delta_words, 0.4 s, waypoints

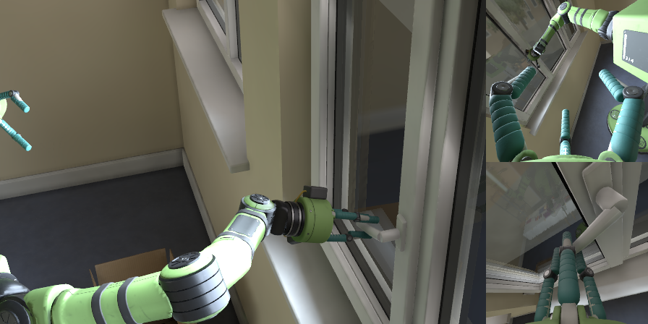R 188 981 1194, 91 32 25, 26 1 -97, 27. L -489 843 1340, 69 22 -69, -70 -4 -71, 102. Camera 2318, -3 57 82, 100 5 0

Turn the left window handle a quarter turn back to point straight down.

R right 13 down 39 near 29 tipnear 27 tipright 6 close 27 L down 1 away 1 tipaway 0
